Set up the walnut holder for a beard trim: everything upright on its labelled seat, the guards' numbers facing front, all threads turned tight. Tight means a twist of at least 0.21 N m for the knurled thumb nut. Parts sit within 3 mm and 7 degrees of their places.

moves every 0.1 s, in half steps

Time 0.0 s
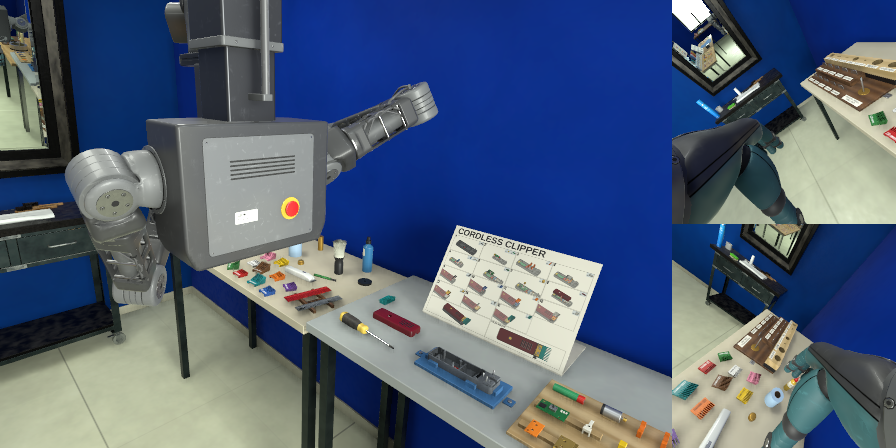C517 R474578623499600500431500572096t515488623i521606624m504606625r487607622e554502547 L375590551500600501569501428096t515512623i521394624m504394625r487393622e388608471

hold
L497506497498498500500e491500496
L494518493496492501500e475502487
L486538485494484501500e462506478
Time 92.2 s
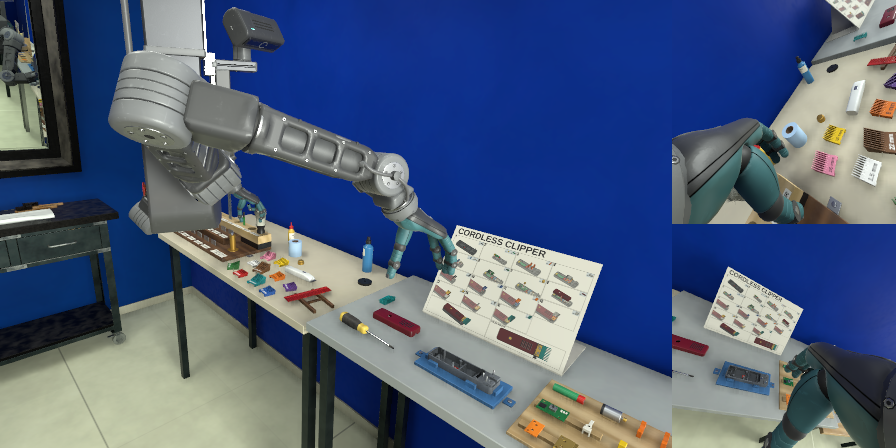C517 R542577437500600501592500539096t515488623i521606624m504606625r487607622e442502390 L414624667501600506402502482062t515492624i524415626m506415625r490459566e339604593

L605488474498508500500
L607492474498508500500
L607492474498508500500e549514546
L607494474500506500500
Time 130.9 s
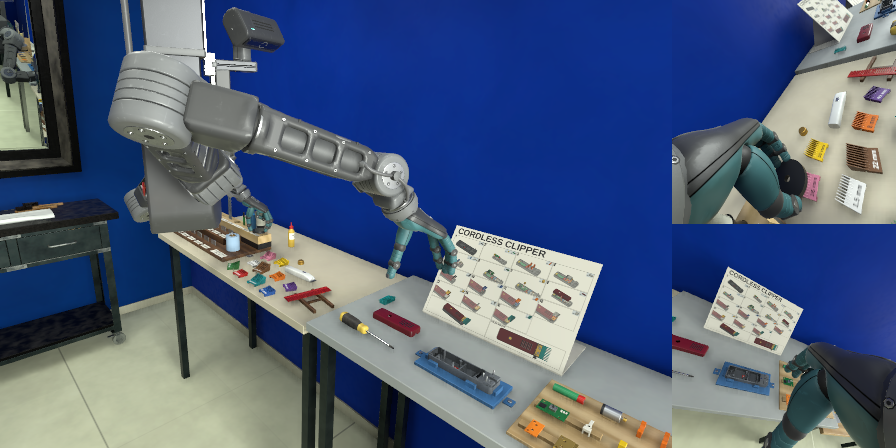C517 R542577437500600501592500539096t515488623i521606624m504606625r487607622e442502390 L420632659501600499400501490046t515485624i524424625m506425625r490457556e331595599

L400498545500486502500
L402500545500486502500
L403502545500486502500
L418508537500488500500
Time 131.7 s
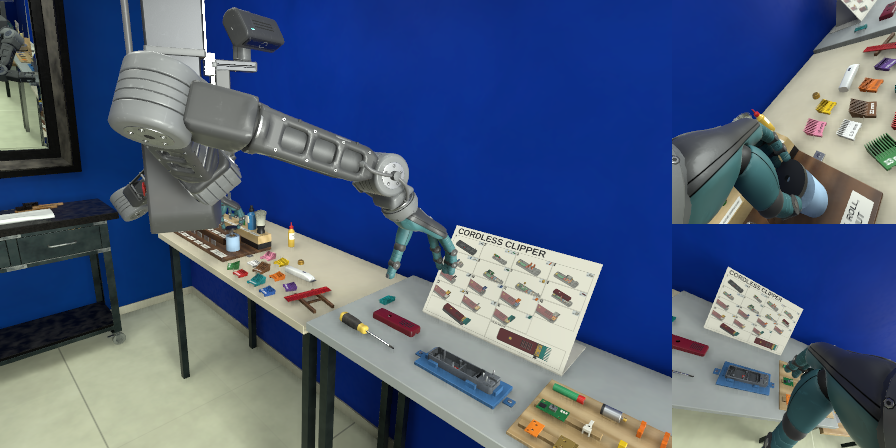C517 R542577437500600501592500539096t515488623i521606624m504606625r487607622e442502390 L390635673501600499403501476046t515485624i524424625m506425625r490457556e326592591

hold
hold
L500500500
L500502500502500502500
L500506502
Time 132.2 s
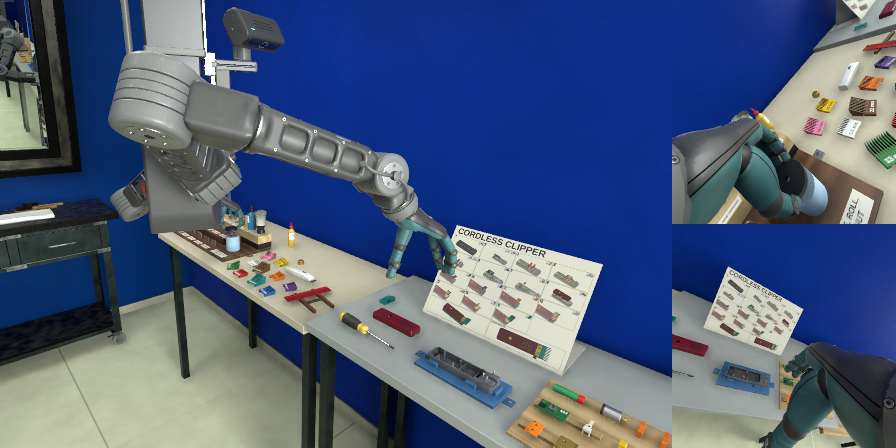C517 R542577437500600501592500539096t515488623i521606624m504606625r487607622e442502390 L390636673500600500403500476046t515485624i524424625m506425625r490457556e326592591

L502508502
L502510502502500500500
L502510502
L500512500
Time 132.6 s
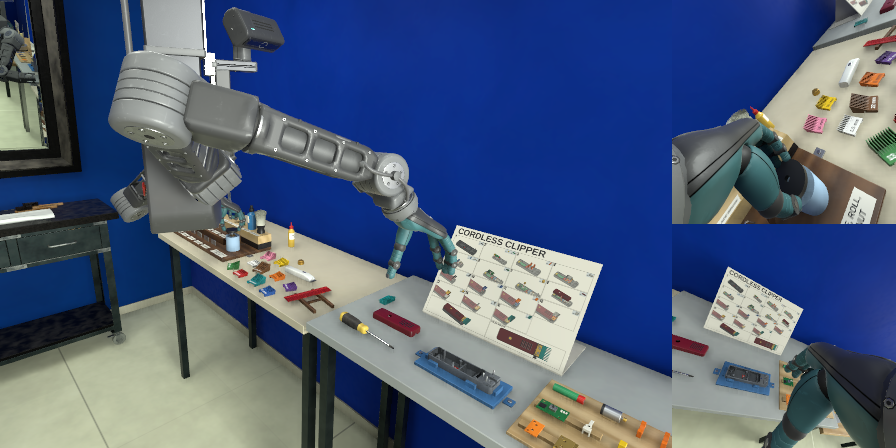C517 R542577437500600501592500539096t515488623i521606624m504606625r487607622e442502390 L390638674500600501403500476046t515485624i524424625m506425625r490457556e326592591

L500510500
L500510500
L500510500
L500512500
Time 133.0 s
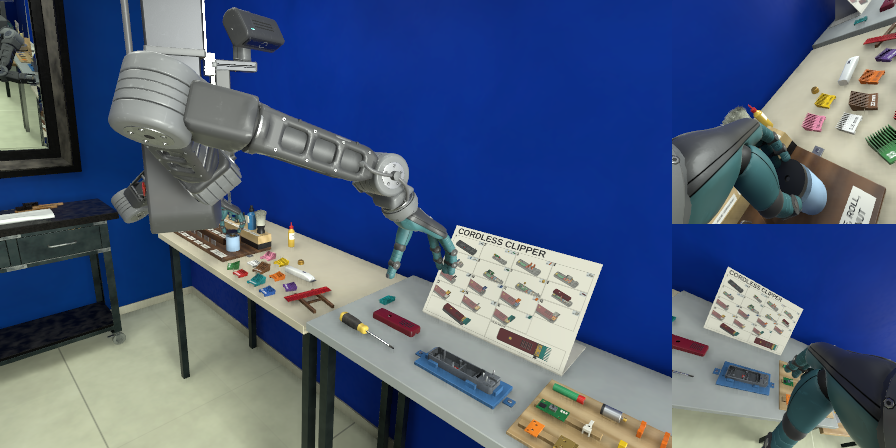C517 R542577437500600501592500539096t515488623i521606624m504606625r487607622e442502390 L390640674500600501403500476046t515485624i524424625m506425625r490457556e327593590

L500512500
L500512500
L500510500
L500508500
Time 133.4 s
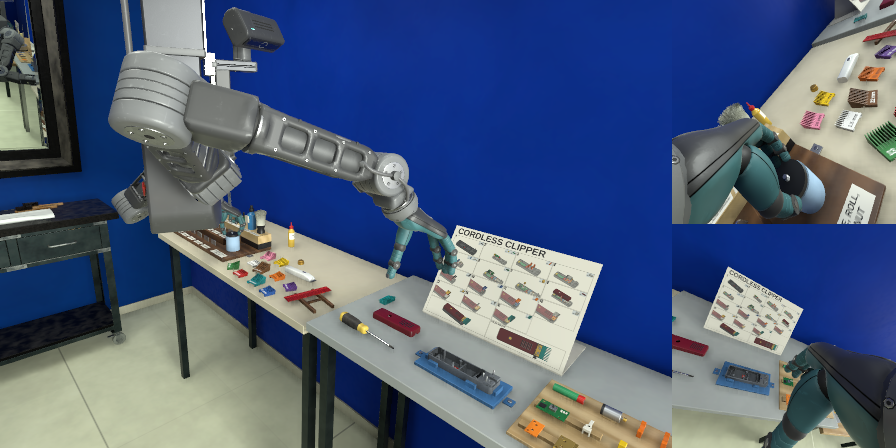C517 R542577437500600501592500539096t515488623i521606624m504606625r487607622e442502390 L390642674500600502403500476046t515485624i524424625m506425625r490457556e327594590

hold
L500500500
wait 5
Lt501492499i499503500m500504499
Lt500498500i500501500m500501500
Lt500501500i500499500m500499500
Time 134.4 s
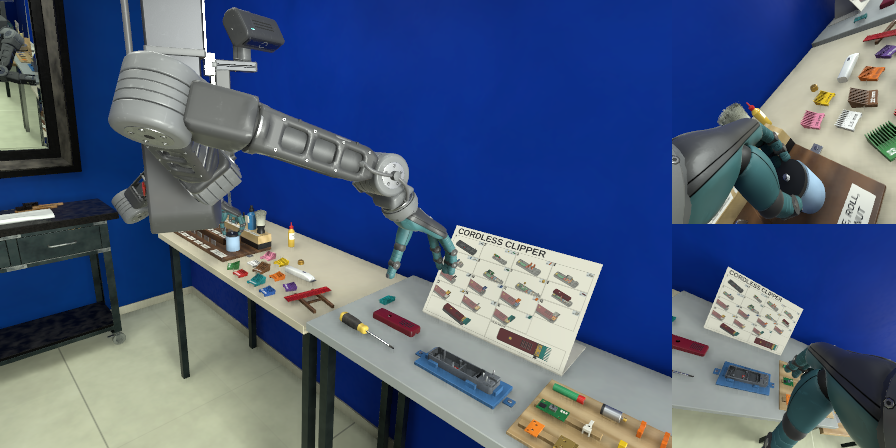C517 R542577437500600501592500539096t515488623i521606624m504606625r487607622e442502390 L390642674500600502403500476048t516486625i524423625m506424625r490457556e327594590

Lt500503500i500497500m500497500
Lt500505500i500494500m500493500
Lt500507500i500492500m500491500r500502505
Lt500504500m500494500r500503506
Lt500501500r500502507
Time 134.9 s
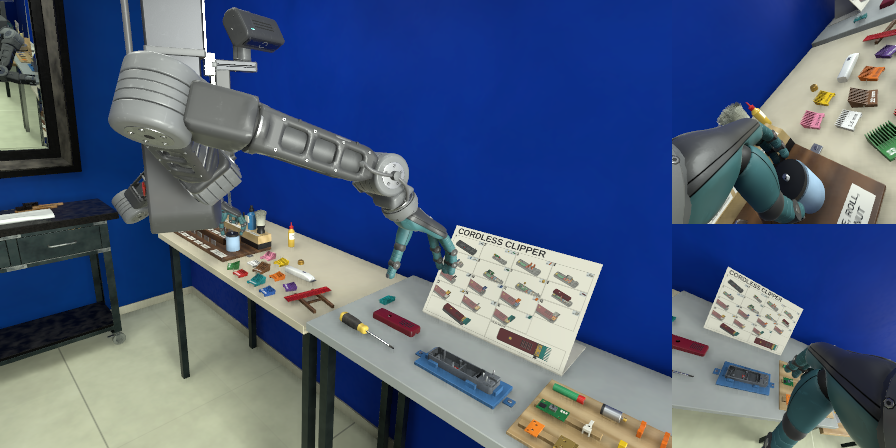C517 R542577437500600501592500539096t515488623i521606624m504606625r487607622e442502390 L390642674500600502403500476062t515493625i524415625m506415625r490459560e327594590

Lr500500505
L500498500r500500504
L500496500
L500492500
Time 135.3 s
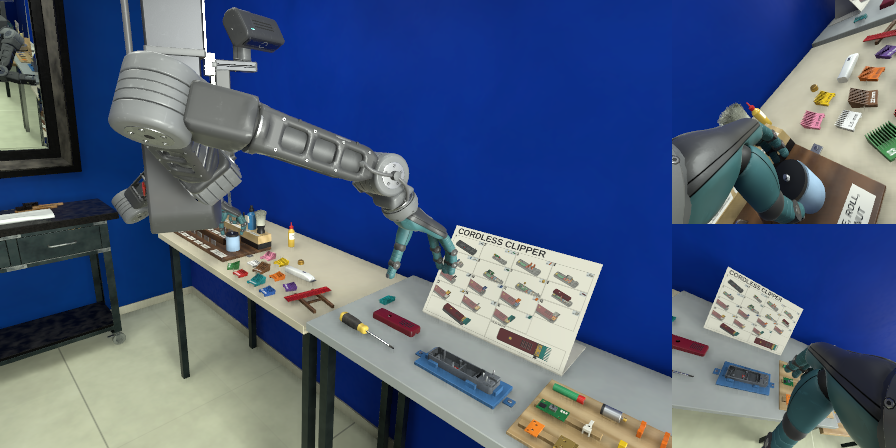C517 R542577437500600501592500539096t515488623i521606624m504606625r487607622e442502390 L390642674500600502403500476062t515492625i524415625m506415625r490460566e327594590

L503484497
L514474489500496502500
L528470479502492502500
L553476463503488503500
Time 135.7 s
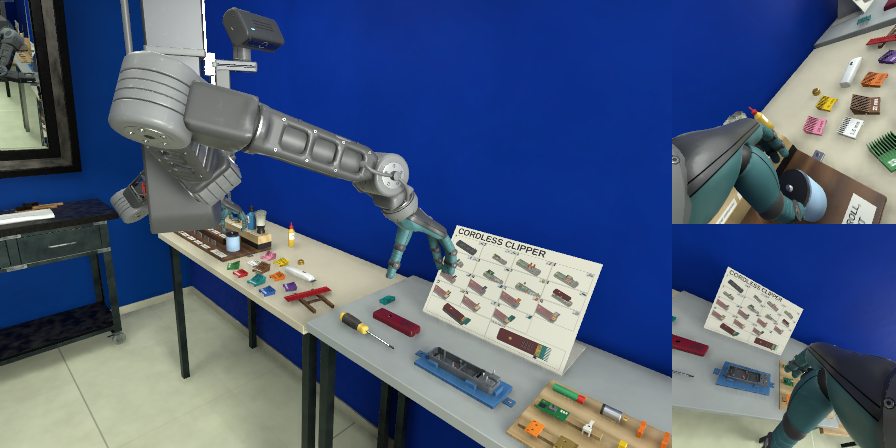C517 R542577437500600501592500539096t515488623i521606624m504606625r487607622e442502390 L393637672499600502404500473062t515492625i524415625m506415625r490460566e326593589

L572486449505484503500
L585494440507482503500
L588500437505482503500
L590504436505482505500
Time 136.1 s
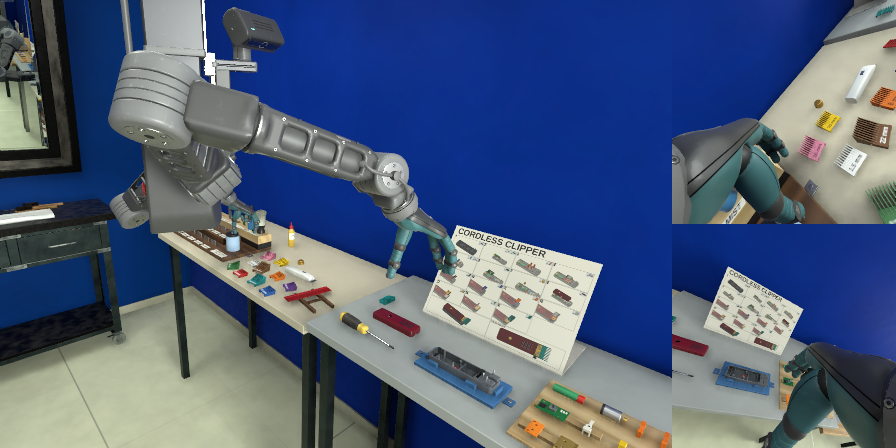C517 R542577437500600501592500539096t515488623i521606624m504606625r487607622e442502390 L409635660496600506408499462062t515492625i524415625m506415625r490460566e329597584

L591506438507482505500e544542476
L588508437507480505500
L588508437507480505500e543536490
L589510439507480505500e540530503
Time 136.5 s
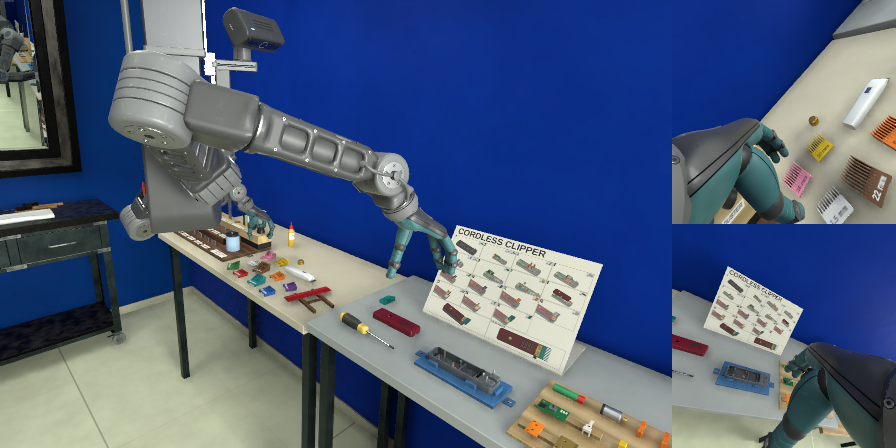C517 R542577437500600501592500539096t515488623i521606624m504606625r487607622e442502390 L427637647492599509414498449062t515492625i524415625m506415625r490460566e338605580

L587514439507482505500e550534503
L586518437505482503500e554534510
L586522437505482503500e558532513
L585524442507482505500e564530520
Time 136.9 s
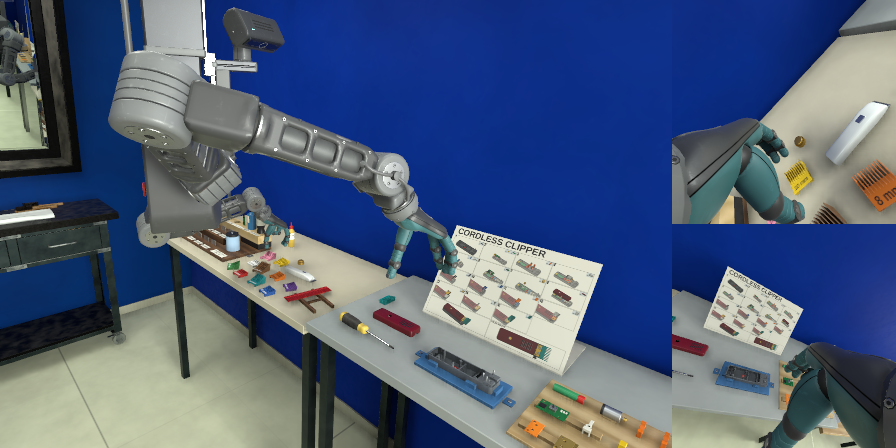C517 R542577437500600501592500539096t515488623i521606624m504606625r487607622e442502390 L445640634488599512422498438062t515492625i524415625m506415625r490460566e349612582

L587526439507482505500e573530516
L587528439507482505500e578528519
L581530443505482503500e580524525
L571534451505484503500e571518523
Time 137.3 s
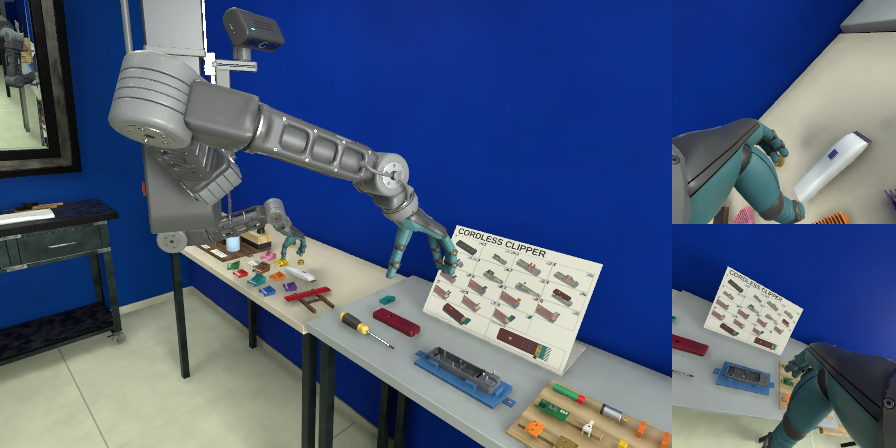C517 R542577437500600501592500539096t515488623i521606624m504606625r487607622e442502390 L463646621483598514431499428062t515492625i524415625m506415625r490460566e365617586

L555536461505488503500e557512506
L533532474502492502500e535506500
L515524486e514502507
L504514499
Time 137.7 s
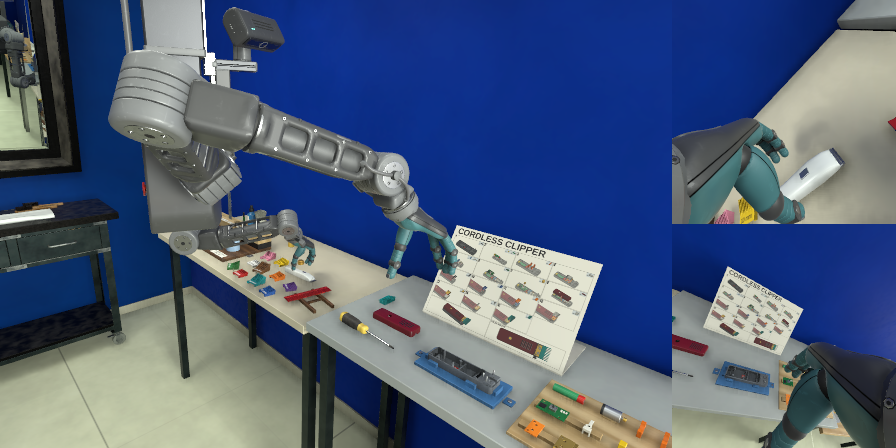C517 R542577437500600501592500539096t515488623i521606624m504606625r487607622e442502390 L471652615481597515436500423062t515492625i524415625m506415625r490460566e373619587

hold
hold
hold
Lt500495500i500505500m500505500
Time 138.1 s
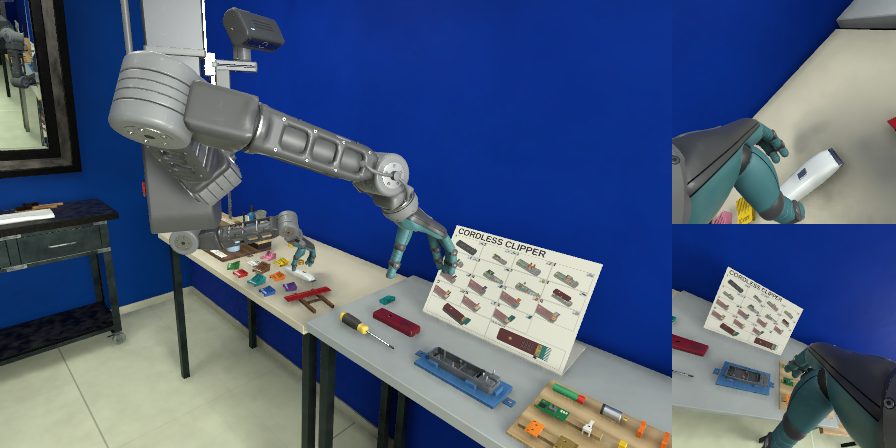C517 R542577437500600501592500539096t515488623i521606624m504606625r487607622e442502390 L471653616481597515436500423062t515492625i524415625m506415625r490460566e373619588

hold
Li500505500m500505500
Li500501500m500501500
Lt500493500i500503500m500503500r500500498
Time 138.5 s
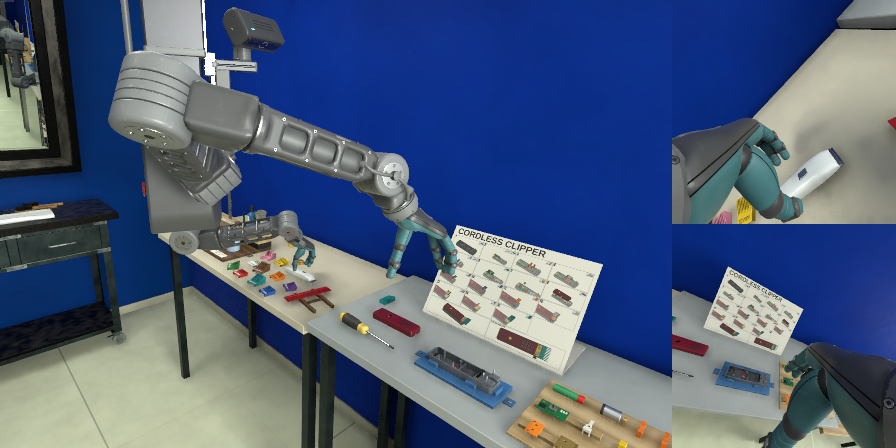C517 R542577437500600501592500539096t515488623i521606624m504606625r487607622e442502390 L471653616481597515436500423052t515487625i524420625m506420625r490460566e373619588

Lt500498500i500501500m500501500r501500500
L500502500t500494499i500504499m500503499r500500499
L500510500t499502500i500499500m500499500r500500501
L500520500
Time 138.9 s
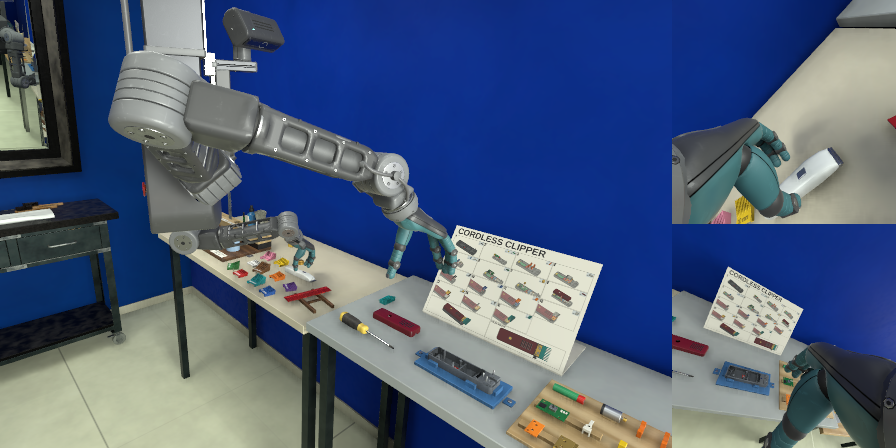C517 R542577437500600501592500539096t515488623i521606624m504606625r487607622e442502390 L471654616481597515436500423047t515483624i524422625m506422625r490460565e373619588

L500530500500502500500
L500534500
L500532502
L500522500
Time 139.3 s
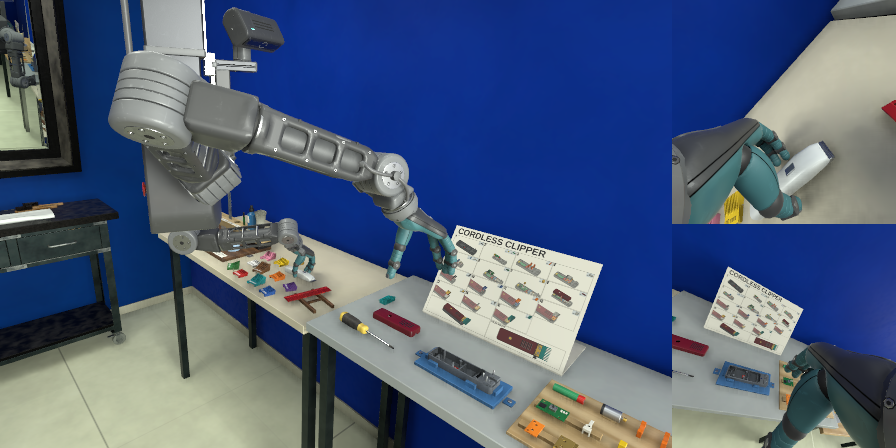C517 R542577437500600501592500539096t515488623i521606624m504606625r487607622e442502390 L471661616481597515435499424050t515485625i524420625m506421625r490460566e372619587

L500512500
hold
hold
Lt500493500i500507500m500507500
Lt500488500i500512500m500512500
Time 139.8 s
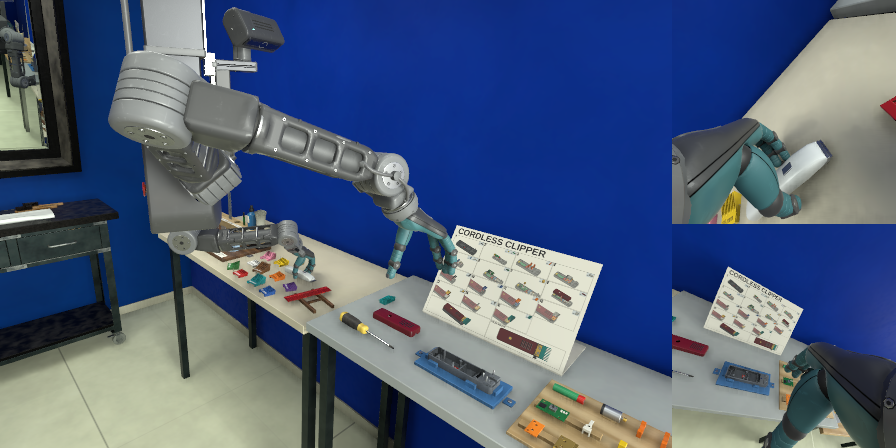C517 R542577437500600501592500539096t515488623i521606624m504606625r487607622e442502390 L471661616482597515435500424042t515482625i524424626m506425625r490460566e372619587

Lt500488500i500512500m500512500
Lt500499500i500501500m500501500
Lt501495498i500501499m500501499r500500499
Lt501486496i499505498m500505497r500500497
